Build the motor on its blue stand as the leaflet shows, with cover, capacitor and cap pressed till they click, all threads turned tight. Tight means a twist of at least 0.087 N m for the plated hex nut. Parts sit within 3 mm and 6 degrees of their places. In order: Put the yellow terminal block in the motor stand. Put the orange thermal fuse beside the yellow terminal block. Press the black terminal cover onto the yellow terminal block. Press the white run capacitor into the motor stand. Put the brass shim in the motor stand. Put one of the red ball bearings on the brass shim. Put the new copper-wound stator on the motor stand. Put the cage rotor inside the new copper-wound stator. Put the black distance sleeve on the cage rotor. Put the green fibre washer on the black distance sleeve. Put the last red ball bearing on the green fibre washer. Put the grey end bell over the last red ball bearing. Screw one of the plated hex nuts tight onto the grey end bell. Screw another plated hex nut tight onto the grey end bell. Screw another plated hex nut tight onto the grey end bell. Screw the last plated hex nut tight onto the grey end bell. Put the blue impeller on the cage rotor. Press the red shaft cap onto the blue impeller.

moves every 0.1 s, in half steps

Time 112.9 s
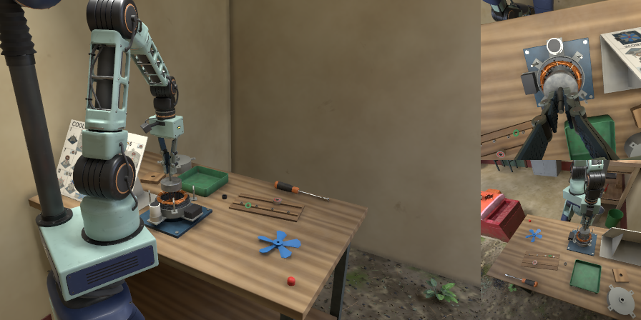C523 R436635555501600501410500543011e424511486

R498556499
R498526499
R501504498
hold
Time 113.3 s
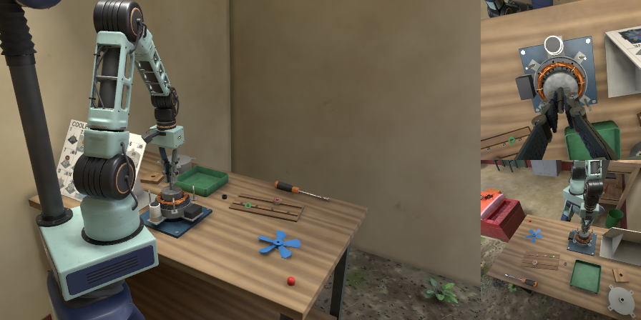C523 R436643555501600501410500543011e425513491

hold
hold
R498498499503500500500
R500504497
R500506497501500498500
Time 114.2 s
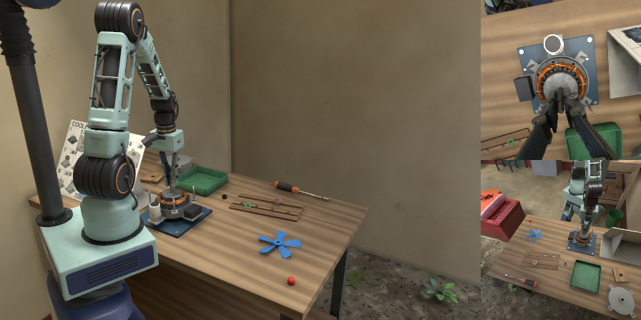C523 R436647555501600502410500543011e425514493

R498506499
R500504500
R501504498
R501506498
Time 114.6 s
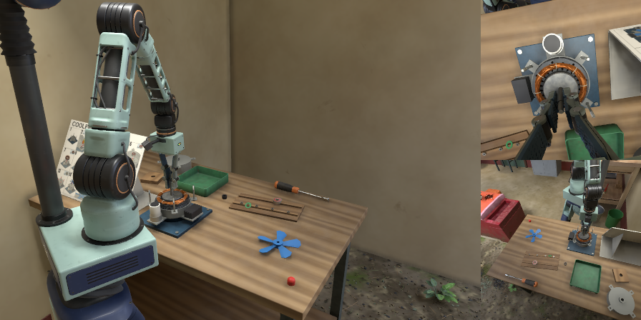C523 R436649555501600502410500543011e426515494

R500506497
R498506499
R500504500
R500502500
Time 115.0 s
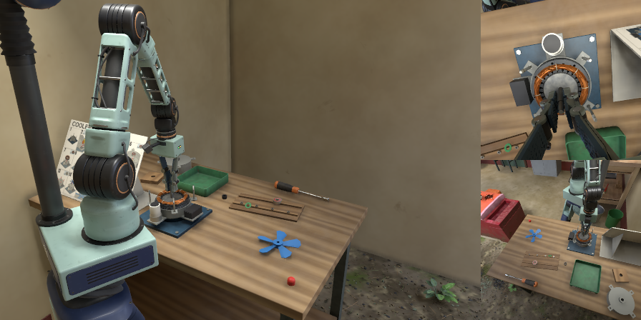C523 R436651554501600502410500543011e426515496

hold
R500494500
hold
hold
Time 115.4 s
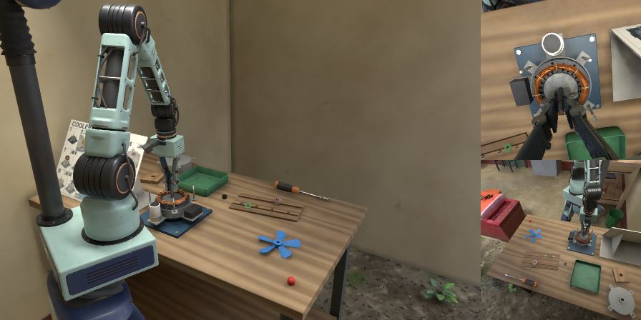C523 R436651554501600502410500543011e426515496

hold
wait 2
R500500500500500500517
hold
hold
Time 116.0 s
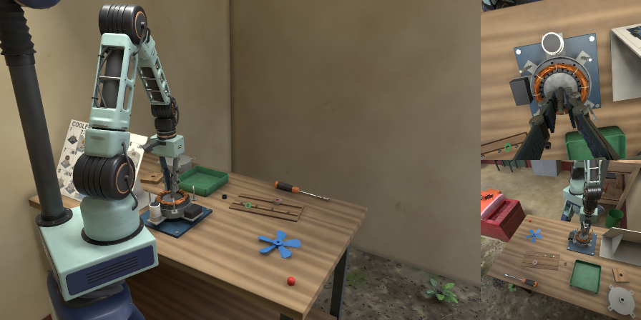C523 R436651555501600502410500543023e426515496

hold
hold
hold
R500478500
R500450500
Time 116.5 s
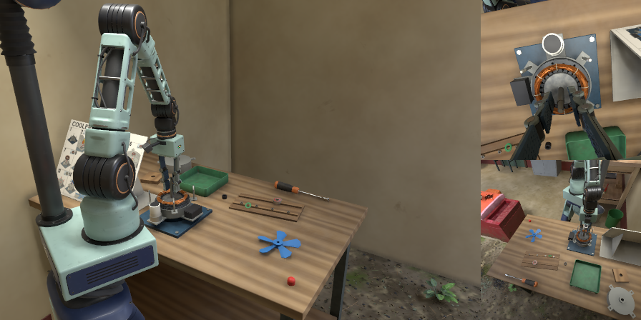C523 R436650555501600502410500543028e426515495

R502422501
R510414507500500500508
R539454532
R570506557
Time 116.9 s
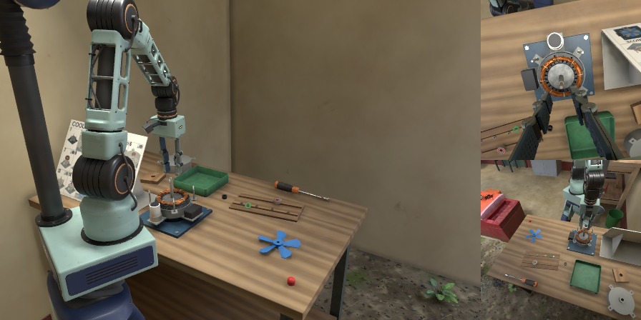C523 R439634557502600503410500543036e425512487

R585542567
R585552567499500502500
R578556562
R578560562
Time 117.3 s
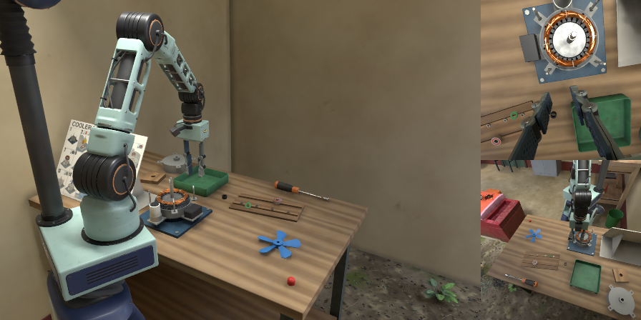C523 R457645571500600501410500543036e436522504

R579564561
R576566559501500498500
R570570557
R560568550500500500500
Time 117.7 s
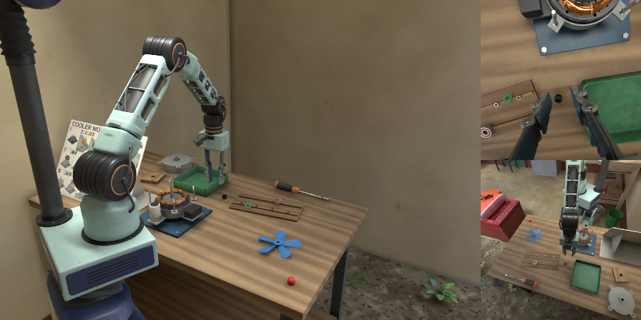C523 R474659584500600500410500543036e447537519

R544560535
R525548520
R511526508
hold
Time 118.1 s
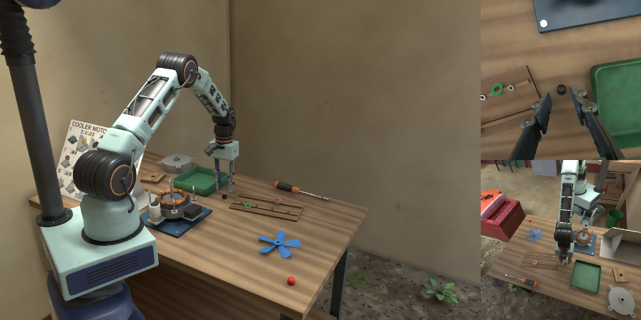C523 R480669590500600500410500543036e452547525

R500500500
hold
R499502502
R497512500
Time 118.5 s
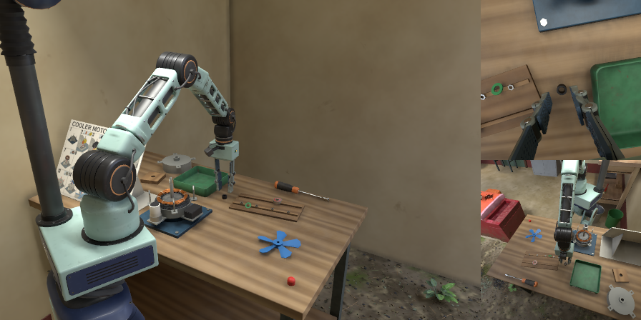C523 R481669590500600500410500543036e452547525

R496522499
R497528500
R499526502
R500520500
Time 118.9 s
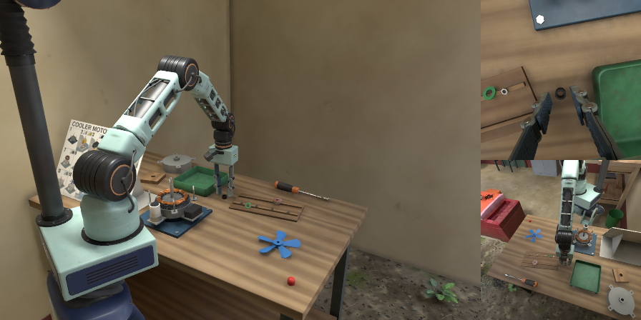C523 R480674590500600500410500543036e452550527

R500514500
hold
R500502500
R500502500501500498479
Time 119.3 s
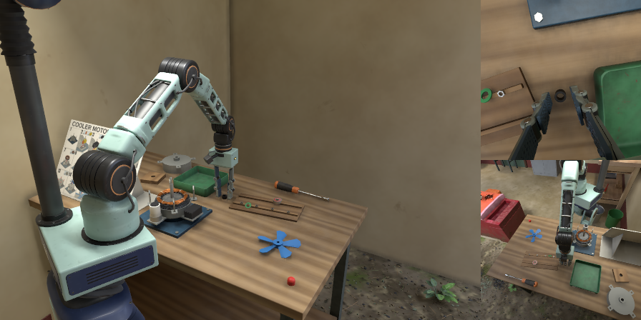C523 R480677590500600500410500543036e452551527

hold
R500500500500500500500
hold
hold
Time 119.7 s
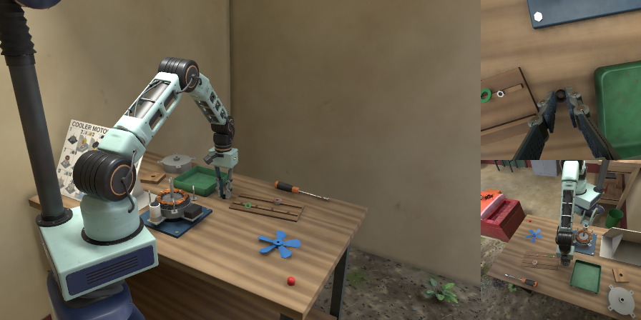C523 R480677590501600501410500543019e452551527

hold
R500500500500500500496
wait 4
R498478496
R490454490
R468432475
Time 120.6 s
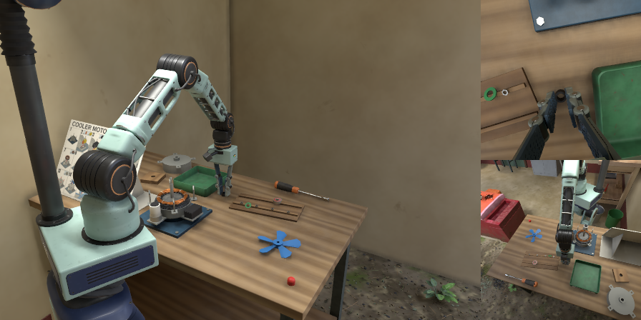C523 R479672589501600501410500543019e451547525

R447424458
R434418448
R430422443
R427426441
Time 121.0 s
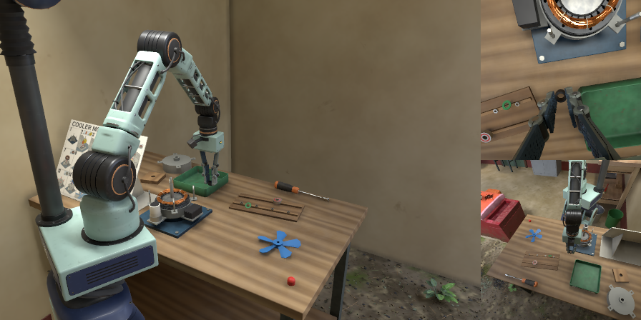C523 R466655578501600502410501543019e441530513

R423428439
R419428438
R422434438
R420440436
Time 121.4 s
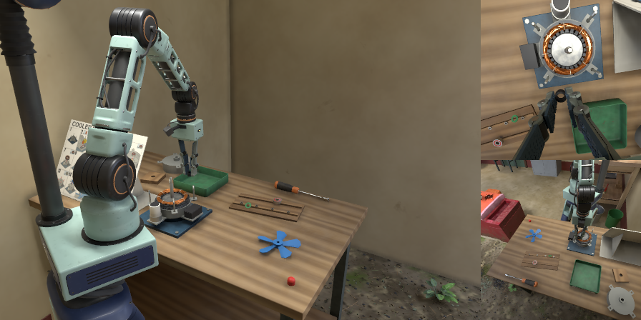C523 R449639565501600502410500543019e430516496

R425452440
R442480454
R464508472
R484514488
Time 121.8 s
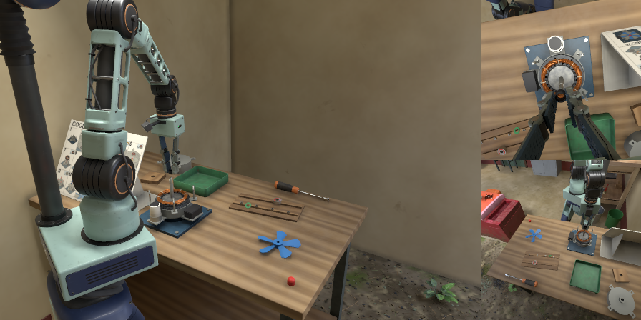C523 R437634555501600501410500543019e424511486

hold
hold
hold
R502506501
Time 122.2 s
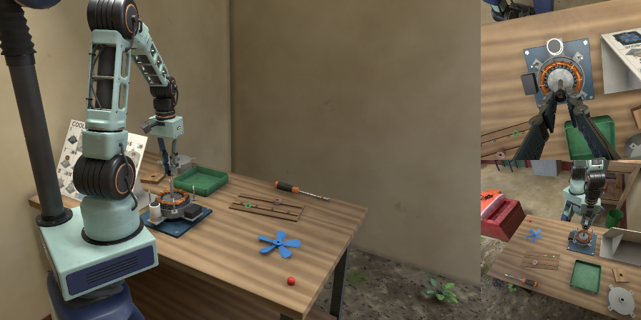C523 R436635554501600501410500543019e424511486

R502512501
R500524500
R500532500
R500536500
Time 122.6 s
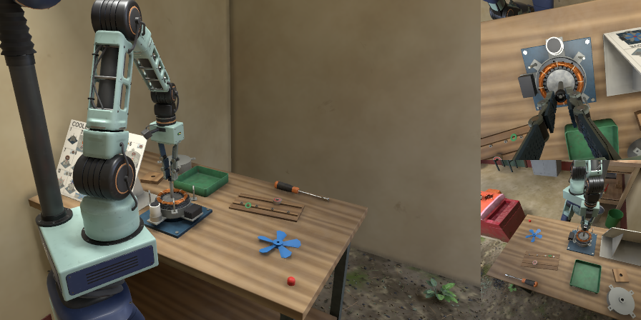C523 R436641555501600501410500543019e425512489

R500536500
R500538500
R500542500
R500544500
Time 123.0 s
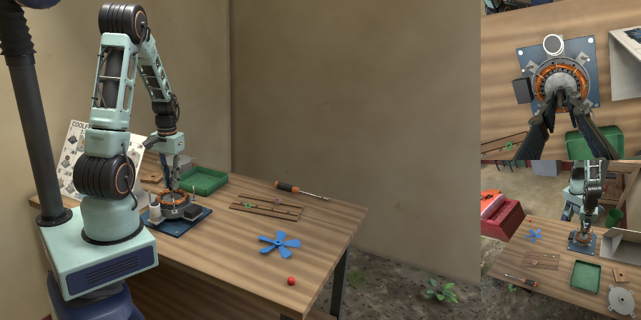C523 R436649555501600501410500543019e427515495

R500540500
R500532500
R500524500
R500516500
